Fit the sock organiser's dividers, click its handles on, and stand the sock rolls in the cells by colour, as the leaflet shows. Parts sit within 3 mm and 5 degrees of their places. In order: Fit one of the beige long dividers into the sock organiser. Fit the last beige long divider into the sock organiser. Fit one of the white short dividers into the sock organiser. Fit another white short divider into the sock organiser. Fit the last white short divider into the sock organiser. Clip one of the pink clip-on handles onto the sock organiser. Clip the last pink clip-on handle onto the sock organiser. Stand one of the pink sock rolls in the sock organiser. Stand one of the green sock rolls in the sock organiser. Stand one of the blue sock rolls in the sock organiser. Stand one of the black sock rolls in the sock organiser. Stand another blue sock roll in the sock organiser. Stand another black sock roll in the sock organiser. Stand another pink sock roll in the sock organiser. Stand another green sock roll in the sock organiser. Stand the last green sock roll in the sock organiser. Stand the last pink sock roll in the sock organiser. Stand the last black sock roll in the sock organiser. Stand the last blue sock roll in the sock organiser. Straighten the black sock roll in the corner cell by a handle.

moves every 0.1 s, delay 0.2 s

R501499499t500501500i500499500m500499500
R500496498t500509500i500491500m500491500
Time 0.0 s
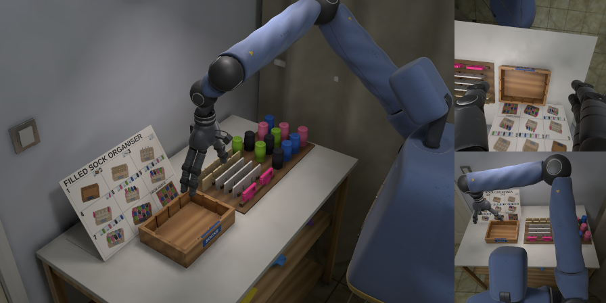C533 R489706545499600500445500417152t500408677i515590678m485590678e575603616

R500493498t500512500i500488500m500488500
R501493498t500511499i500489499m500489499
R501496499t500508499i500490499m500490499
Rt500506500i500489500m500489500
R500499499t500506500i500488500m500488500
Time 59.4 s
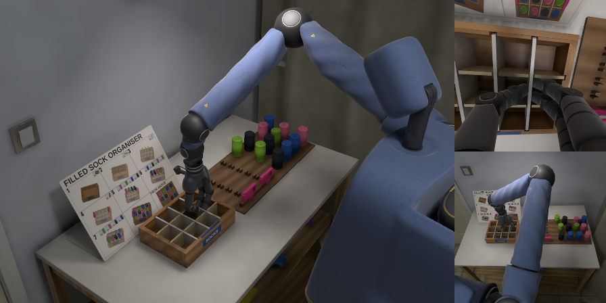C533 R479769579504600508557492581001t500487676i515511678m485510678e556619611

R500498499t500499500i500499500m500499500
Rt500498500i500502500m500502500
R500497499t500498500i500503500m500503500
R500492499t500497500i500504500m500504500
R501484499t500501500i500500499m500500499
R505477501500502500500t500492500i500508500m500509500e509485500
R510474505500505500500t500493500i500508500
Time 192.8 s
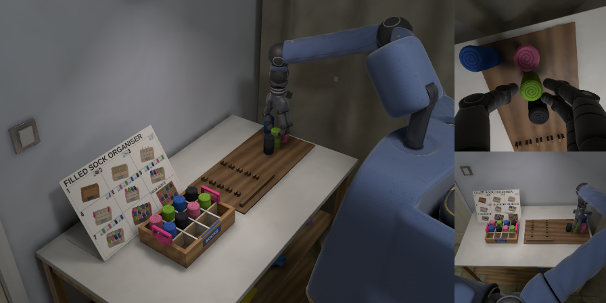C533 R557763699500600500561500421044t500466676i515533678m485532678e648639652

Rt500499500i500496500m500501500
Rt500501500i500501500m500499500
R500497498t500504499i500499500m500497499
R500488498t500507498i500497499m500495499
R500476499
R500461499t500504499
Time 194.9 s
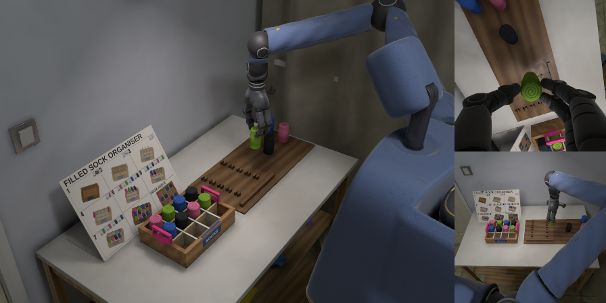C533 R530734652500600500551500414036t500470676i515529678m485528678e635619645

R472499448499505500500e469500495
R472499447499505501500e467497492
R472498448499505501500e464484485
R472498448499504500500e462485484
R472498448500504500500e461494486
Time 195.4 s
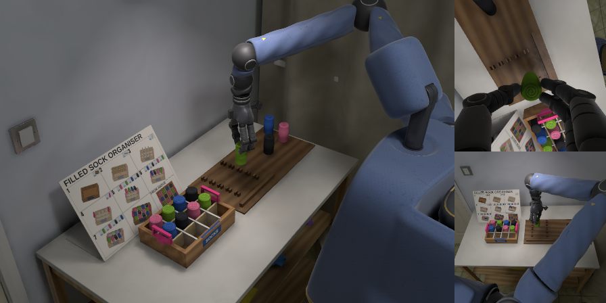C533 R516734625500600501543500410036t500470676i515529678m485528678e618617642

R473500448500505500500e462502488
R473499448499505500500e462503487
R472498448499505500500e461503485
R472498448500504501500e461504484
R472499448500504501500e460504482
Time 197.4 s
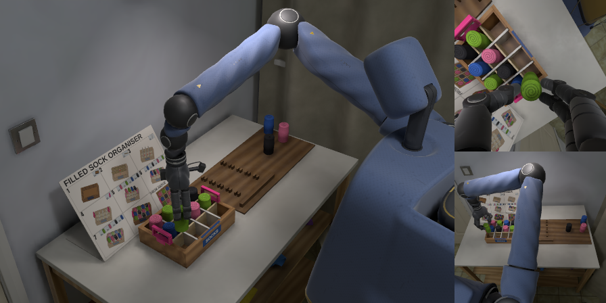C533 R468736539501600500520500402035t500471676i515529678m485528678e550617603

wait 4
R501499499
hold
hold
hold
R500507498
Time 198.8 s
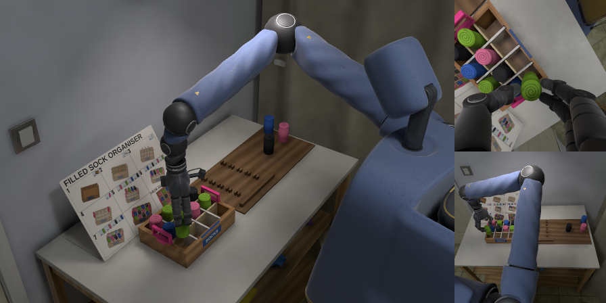C533 R469746539503600500520499402035t500471676i515529678m485528678e547623602

R501529499e493521502
R500525499e495517502
R500516498e496513501
R500510499500500500500
R500505499
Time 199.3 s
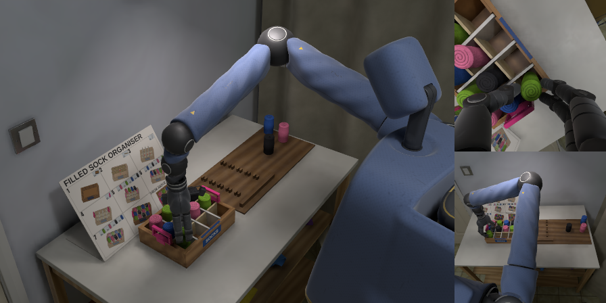C533 R469760539503600500520499402035t500471676i515529678m485528678e544631603

R501505499
R501503499
hold
Ri500497499m500497500
hold
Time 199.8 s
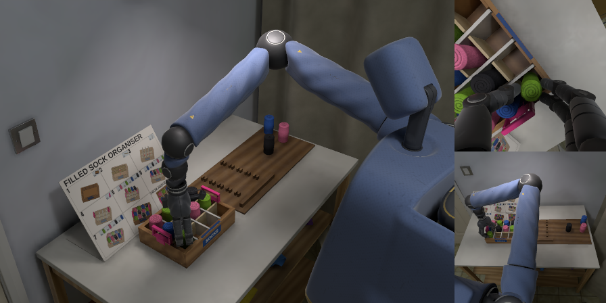C533 R469763539503600500520499402035t500471676i515529678m485528678e543633603

R500499499
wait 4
R500499499
hold
hold
hold
Rt500501500i500499500m500499500
R501501498t500499500i500501500m500501500
Rt500498500i500502500m500502500
Rt500497500i500503500m500503500
R500500499t500496500i500504500m500504500
Rt500492500i500508500m500509500
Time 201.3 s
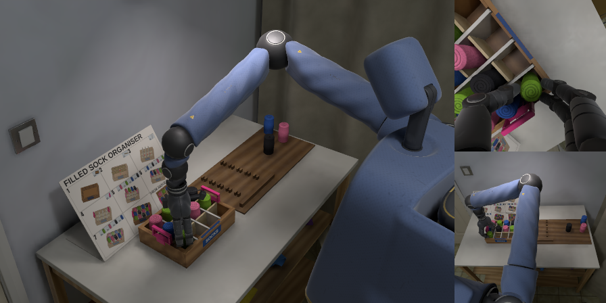C533 R469763539503600500520499402037t500469676i515529678m485529678e543634603

hold
Rm500505500
hold
hold
hold
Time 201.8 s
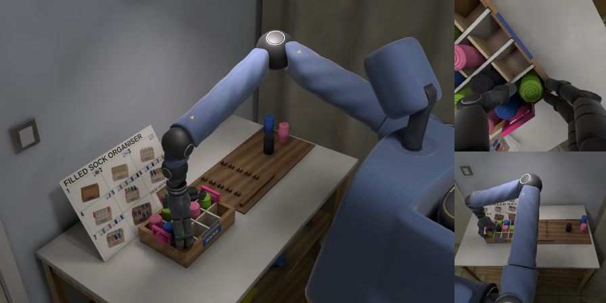C533 R469763539503600500520499402055t500461676i515538678m485538678e543634603

hold
R500497499
R500494499
R500488499
R500482499
R504477506
R511475517
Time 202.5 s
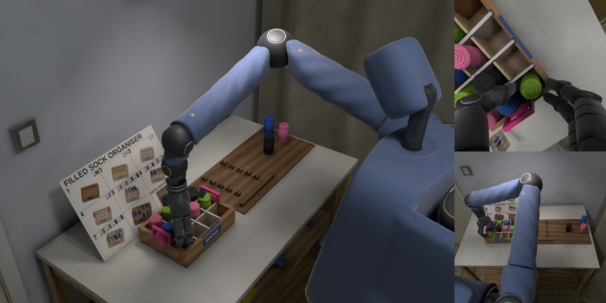C533 R469760539503600500520499402055t500461676i515538678m485538678e543632603

R518479531
R525488541e534489529
R528495548e538493532
R529498549e539496532
R529499550e540498531
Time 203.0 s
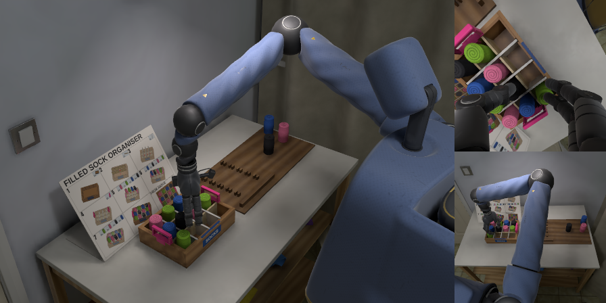C533 R477751553503600500520499402055t500461676i515538678m485538678e554625612

R529499549e540498528
R529499548e541499527
R528499548501500500500e541499525
R528498549e541499523
R529499549e541500521
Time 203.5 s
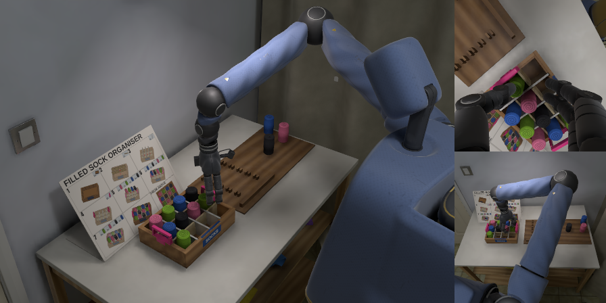C533 R492751580502600499520499402055t500461676i515538678m485538678e576623627

R528499549500500500500e542501520
R528499549e542501518
R528499549e539501515
R528499549e539501514
R528498548e538501512
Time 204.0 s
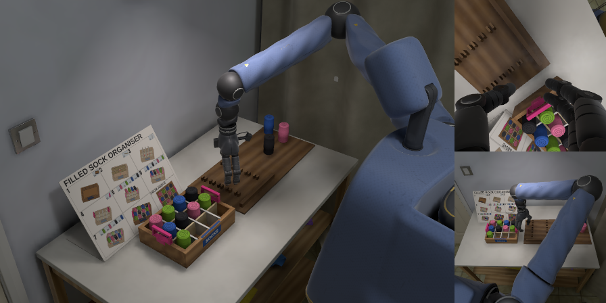C533 R507751606502600499521499402055t500461676i515538678m485538678e599623638

R529498549501500500500e538503511
R528498549e537504510
R528499549e536504509
R528499548e533503507
R529499548501500500500e531504506
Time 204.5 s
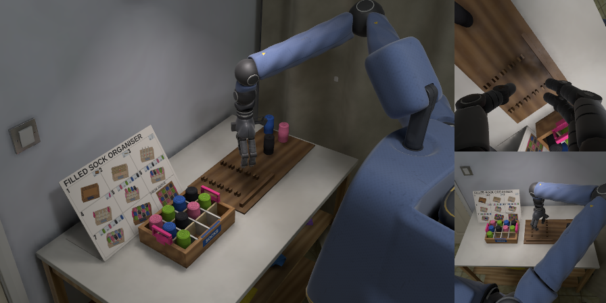C533 R522751633501600499521499402055t500461676i515538678m485538678e619623645

R528498549e530504505
R529498549e528504504
R528498549e524504503
R528498549501500500500e523505503
R528498549e521506503
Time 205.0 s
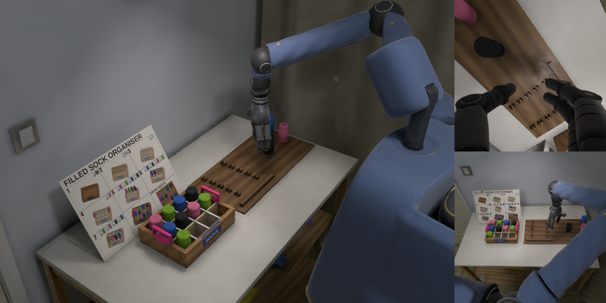C533 R538751659501600499521499402055t500461676i515538678m485538678e636624647

R529498548e518505502
R528498549e516507502
R528498549501500501500e517517505
R528500549e515520506
R529502549
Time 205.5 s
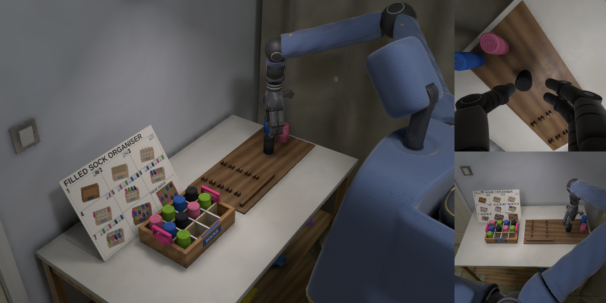C533 R552751686501600499521499402055t500461676i515538678m485538678e647626648

R525505543
R520507536
R514509524
R507508512
R502505502
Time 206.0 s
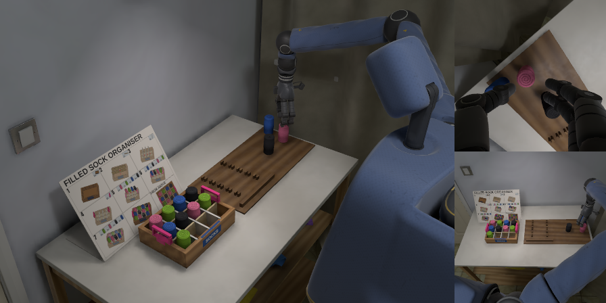C533 R566754709500600499521499402055t500461676i515538678m485538678e652633650

hold
hold
R500498499
hold
hold
hold
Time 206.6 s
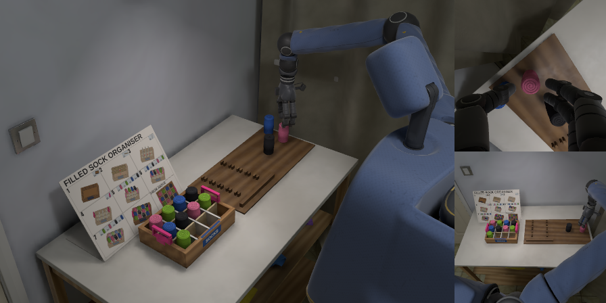C533 R567756711500600500521500402055t500461676i515538678m485538678e652635651

hold
hold
R500497498
R499497498
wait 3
R500503498
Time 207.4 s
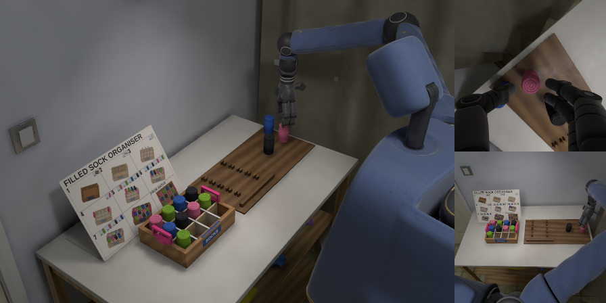C533 R567756711500600500521500402055t500461676i515538678m485538678e652635651

R499508498
R499513498
R499513499t500504500i500496500m500496500e498519504
R500510499t500505500i500495500m500495500e500519504
R501505499m500495500
Rt500505500i500495500m500495500
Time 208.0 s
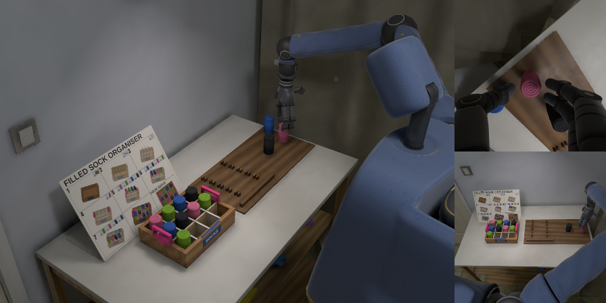C533 R566761711500600500521500402053t500461676i515537678m485537678e652639652

R500499498t500505500i500495500m500495500
R500499498t500505500i500495500m500495500
Rt500499500i500499500m500495500
Rt500501500m500499500
Rt500504499i500498499m500498499
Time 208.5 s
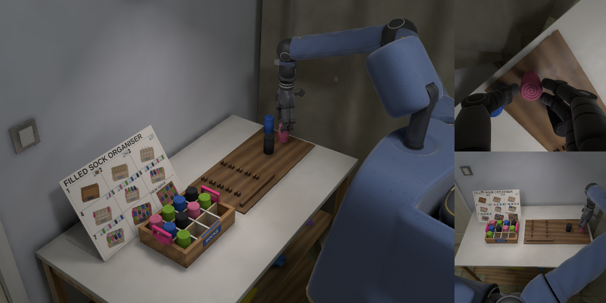C533 R566763711500600500521500402039t500468677i515531678m485530678e652641652

R500497499t500507498i500496499m500497499
R500488498t500505499m500497499
R499476498
R497460495t500503500i500497500
R494451489500499500500i500498500
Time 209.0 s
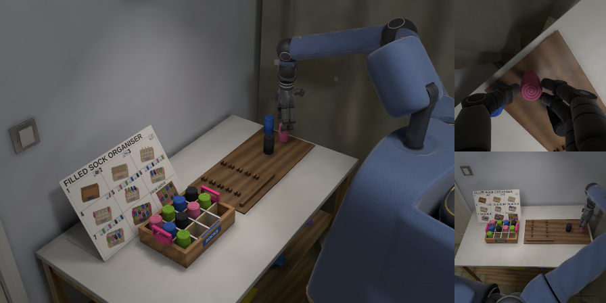C533 R567762711500600500521500402037t500469676i515530678m485528678e653640652

R488451477500495500500m500498499e498477494
R482459465500492499500t500504499i500497499m500497499e494477494
R476470456500489499500i500496499e491482495
R473479452500487499500e489488497
R472487449499485500500t500504499e488491498
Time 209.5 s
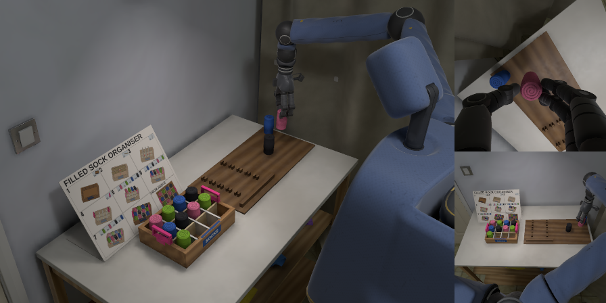C533 R562740702500600500527501404037t500470677i515530678m485528678e655629649

R472491448499485500500e485492498
R472496447499485500500e483493498
R471498447499486500500e480496499
R471498447499486500500
R471499447499485500500
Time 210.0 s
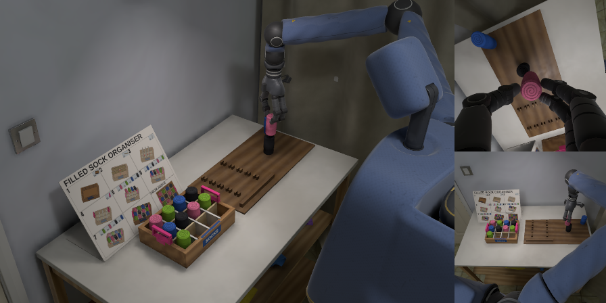C533 R548734677500600501550501414036t500470677i515529678m485528678e649622647

R472499447499485500500
R471498447499485500500e473495497
R472498447499486500500e471493495
R472498447499486500500e469495495
R472499448499485500500e468497495
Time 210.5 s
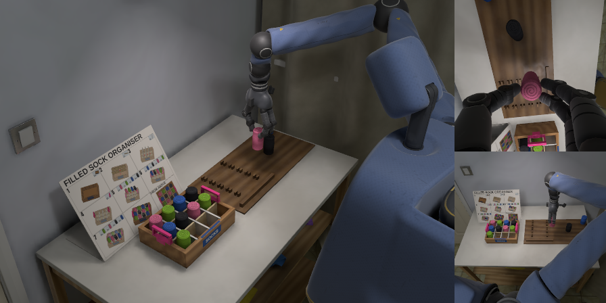C533 R532734650500600501571500430036t500470677i515529678m485528678e637619646

R472499448499485500500e467497494
R472499448499486500500e465497492
R471499448500486501500e465497491
R471499447500485501500e463497489
R472498447499485500500e461498488
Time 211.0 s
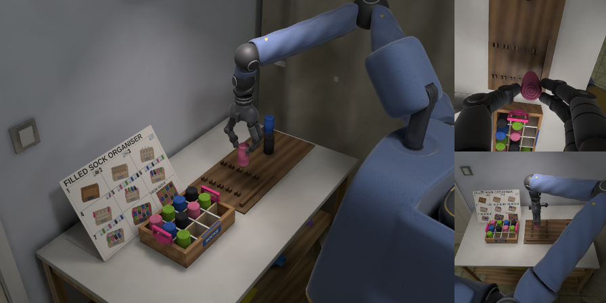C533 R518734623501600500587500451036t500470677i515529678m485528678e619615642

R472498447499485500500e460498486
R472499448499486500500e460498484
R472499448500486500500e459498482
R471499448500485500500e459499481
R471498448499485501500e459499479
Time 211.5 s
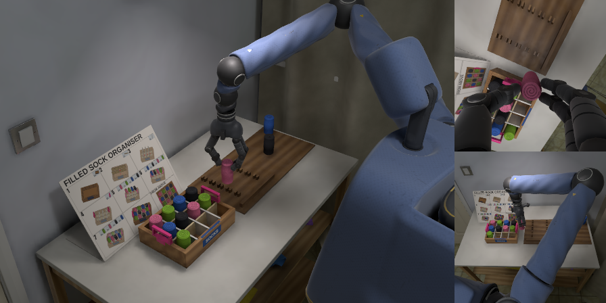C533 R503734596501600500597500476035t500470677i515529678m485528678e597612634

R472499448499486501500e460499477
R472499448500487500500
R472499448500489500500
R474500453499493501500
R479502461499496501500
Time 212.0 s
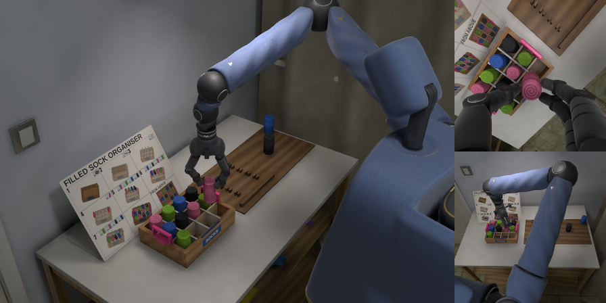C533 R488734569501600501600499501035t500470676i515529678m485528678e575611621

R486503474
R493504485500499500500
R498503493
hold
R500499499
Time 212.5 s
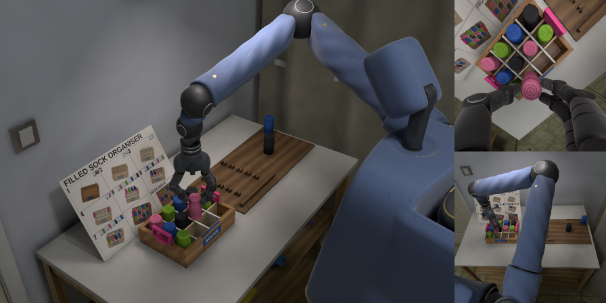C533 R478736552501600500600499509035t500470676i515529678m485528678e561612611

hold
hold
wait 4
R500500499
hold
hold
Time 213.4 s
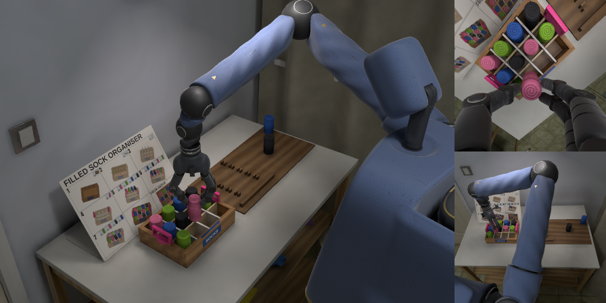C533 R478736552500600500600500509035t500470676i515529678m485528678e561613611

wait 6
R501506497
R501514495501500501500e495507499
R501523495
R500529496501500501500
R500533497
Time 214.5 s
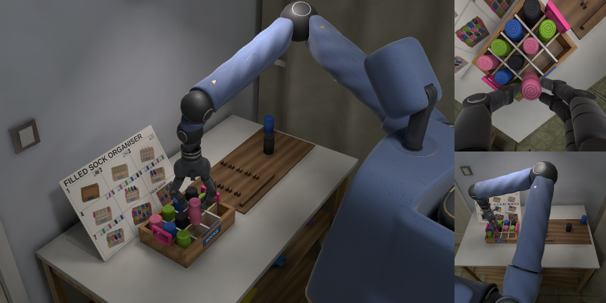C533 R478742551500600501600500509035t500470676i515529678m485528678e559615611

R500533498
R501529499
R501524499
R500516499
R500509498
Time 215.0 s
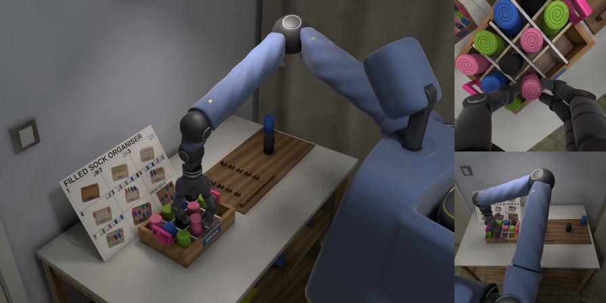C533 R478757551499600501600500509035t500470676i515529678m485528678e555625612

R500506498
R500505498e497502498
R500503499e497502498
R500500499
hold
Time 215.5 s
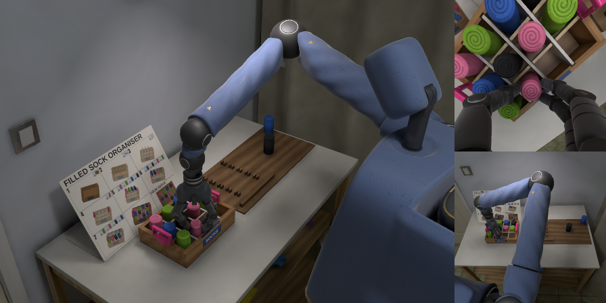C533 R478762550499600501600501509035t500471676i515529678m485528677e553628612

hold
Ri500498500m500499500
Rt500501500i500499500
Rt500499500i500501500m500501500
Rt500498500i500502500m500502500
Rt500496500i500504500m500504500
Rt500496500i500505500m500505500
Rt500492500i500507500m500508500
hold
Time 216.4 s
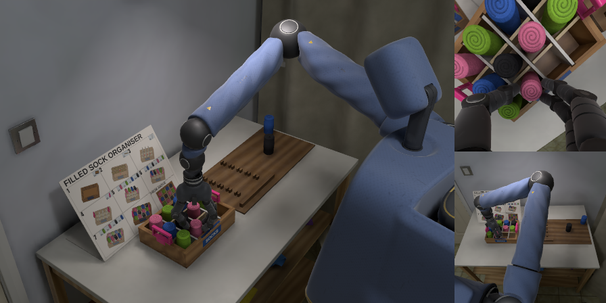C533 R478762551499600501600501509040t500468676i515531678m485530678e554628612

Rt500496500
hold
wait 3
R500497499
R500492499
R500485499
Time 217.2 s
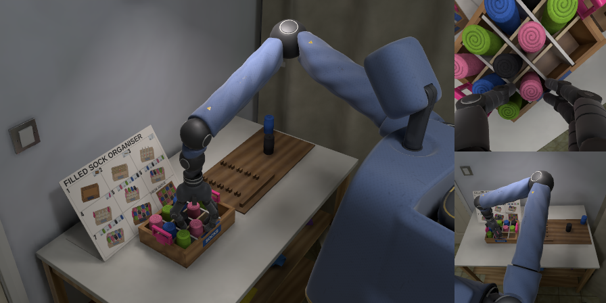C533 R478762551499600501600501509054t500461677i515538678m485538678e553629612

R501479500
R505476509
R511476520
R518483534
R523491544e535492524
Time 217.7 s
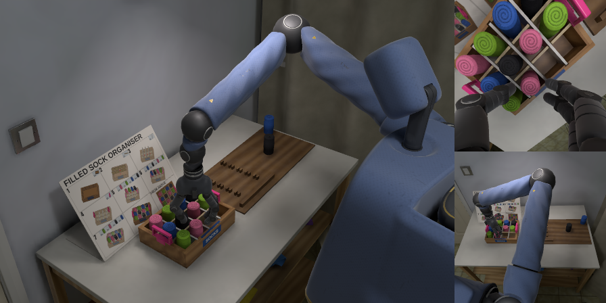C533 R479755552499600501600501509054t500461677i515538678m485538678e557624613

R526497548e538495525
R525498547
R525499547
R525498548
R525499548e538499520
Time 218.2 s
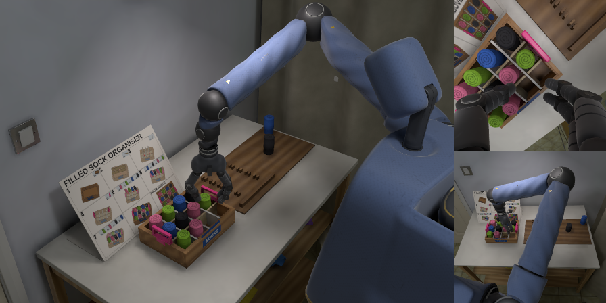C533 R492750577499600501600501509054t500461677i515538678m485538678e580619628

R525499548e538499518
R525499547e537501517
R526499548e537502516
R525498548500499499500e536502514
R525498548e536502513
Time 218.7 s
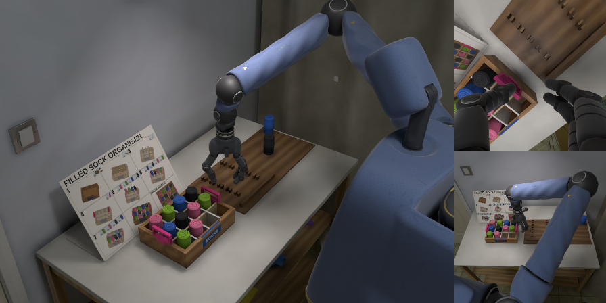C533 R504750600499600501600501509054t500461677i515538678m485538678e597619636

R525499547e536503512
R525498548e534503510
R526499547e532504509
R525498548e530502507
R525499548e528503506
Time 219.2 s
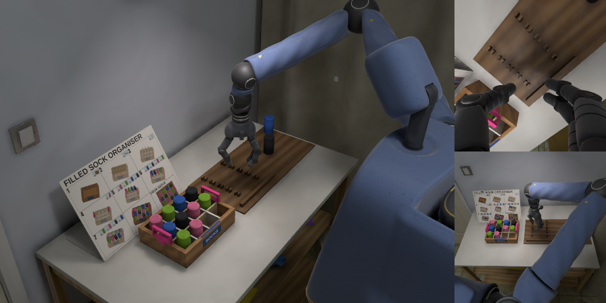C533 R517750626499600500599500510054t500461677i515538678m485538678e616619642

R524499547e530514510
R525498547500500500500e531522512
R525499548e527517509
R525499548e520508504
R525498548
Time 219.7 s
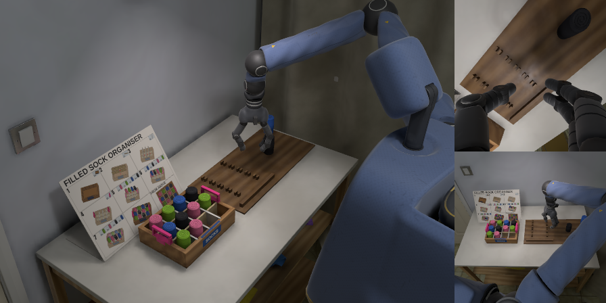C533 R532750655499600499599501510054t500461677i515538678m485538678e635625648

R525500547
R524502545
R521506539
R516509531
R509509517
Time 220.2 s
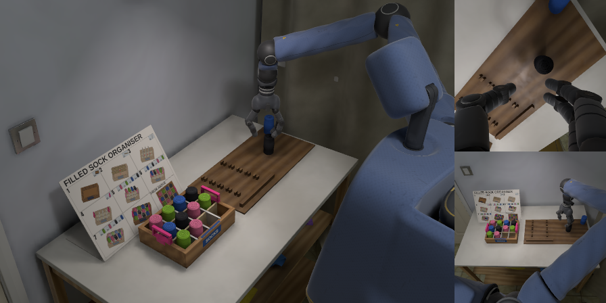C533 R544751678499600499599501510054t500461677i515538678m485538678e643627649

R504506506
R501503501e500510503
hold
hold
R500498498
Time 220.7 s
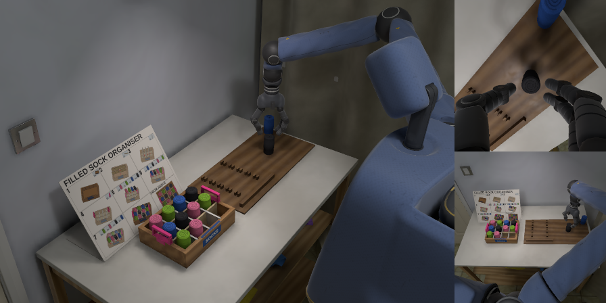C533 R548755687500600500599500510054t500461677i515538678m485538678e645631650

hold
hold
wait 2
R500504498
R500510497
R500514497
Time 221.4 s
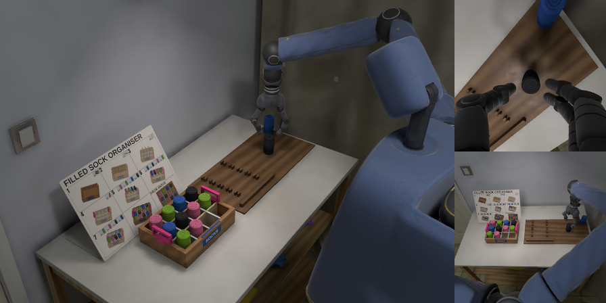C533 R549756687500600500599500510054t500461677i515538678m485538678e645632650

R500514498t500504500i500496500m500497500
R500510499t500505500i500495500m500496500
R500505498t500505500m500496500e499513503
R499501498t500505500i500495500m500496500e501513503
R500501498t500505500i500495500m500496500e501513503
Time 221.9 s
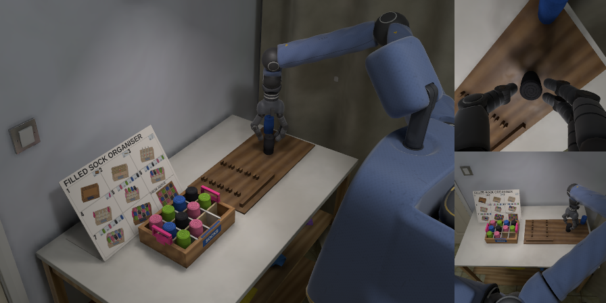C533 R549763687500600500599500510047t500465677i515534678m485535678e644635651

R500500499500499500500t500505500i500495500m500496500e500509502
Rt500499500i500501500m500496500e498508502
Rt500499500i500501500m500496501
Rt500501500i500499500m500501501
R500497498t500506499i500496500m500499500
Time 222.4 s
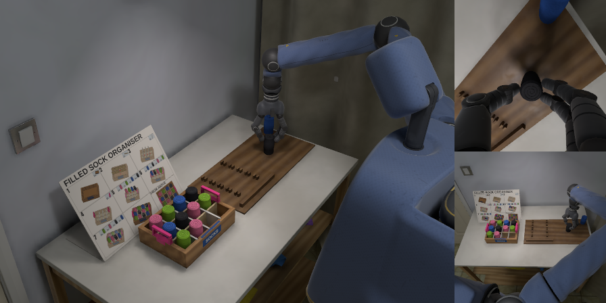C533 R548763686500600500599500511040t500468677i515531678m485530678e645639652

R500488498t500508498i500495499m500498499
R499478497t500505499i500496499
R496465492m500497499
R492456484i500496499
R487455474e495478494
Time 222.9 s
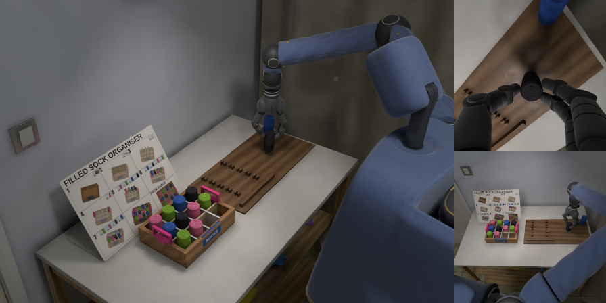C533 R548758686500600500599500511038t500470676i515531678m485530678e646637652

R483461465e490479494
R479470458i500496499m500497499
R477477454e484486495
R476484451e478479492
R476487450e476478491
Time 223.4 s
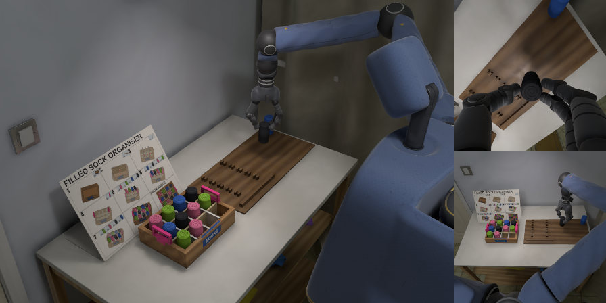C533 R539738667499600501599501511037t500470676i515530678m485529678e643625648

R475490449
R476494449
R476497449
R476498450e472498496
R475499449e469497494
